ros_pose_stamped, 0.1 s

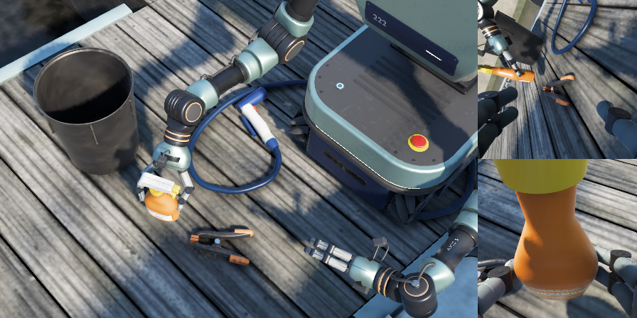R 634 -244 131, 62 27 -73, 45 -89 6, 73, tips 0 -47 145, 12 44 146, -12 44 146. L 473 124 155, 11 -90 -41, -45 32 -83, 83, tips 0 51 145, 12 -49 146, -12 -50 146. Camera 980 348 1388, -38 -37 -85, -71 71 1
right_pose: {position: {x: 0.6337, y: -0.2444, z: 0.1308}, orientation: {x: -0.902, y: -0.228, z: -0.361, w: 0.060}}
right_gripper: {position: 0.0730}
right_thumb: {thumb_x: 0.0000, thumb_y: -0.0466, thumb_z: 0.1454}
right_index: {index_x: 0.0115, index_y: 0.0435, index_z: 0.1464}
right_middle: {middle_x: -0.0115, middle_y: 0.0435, middle_z: 0.1464}
left_pose: {position: {x: 0.4727, y: 0.1235, z: 0.1554}, orientation: {x: 0.224, y: -0.809, z: 0.537, w: 0.079}}
left_gripper: {position: 0.0834}
left_thumb: {thumb_x: 0.0000, thumb_y: 0.0508, thumb_z: 0.1453}
left_index: {index_x: 0.0115, index_y: -0.0495, index_z: 0.1464}
left_middle: {middle_x: -0.0115, middle_y: -0.0499, middle_z: 0.1463}

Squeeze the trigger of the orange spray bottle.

right_pose: {position: {x: 0.6268, y: -0.1981, z: 0.1325}, orientation: {x: -0.867, y: -0.350, z: -0.337, w: 0.113}}
right_gripper: {position: 0.0580}
right_thumb: {thumb_x: 0.0000, thumb_y: -0.0249, thumb_z: 0.1425}
right_index: {index_x: 0.0115, index_y: 0.0259, index_z: 0.1444}
right_middle: {middle_x: -0.0115, middle_y: 0.0258, middle_z: 0.1444}
left_pose: {position: {x: 0.4973, y: 0.1168, z: 0.1634}, orientation: {x: 0.092, y: -0.834, z: 0.543, w: 0.008}}
left_gripper: {position: 0.0839}
left_thumb: {thumb_x: 0.0000, thumb_y: 0.0511, thumb_z: 0.1453}
left_index: {index_x: 0.0115, index_y: -0.0499, index_z: 0.1464}
left_middle: {middle_x: -0.0115, middle_y: -0.0505, middle_z: 0.1462}
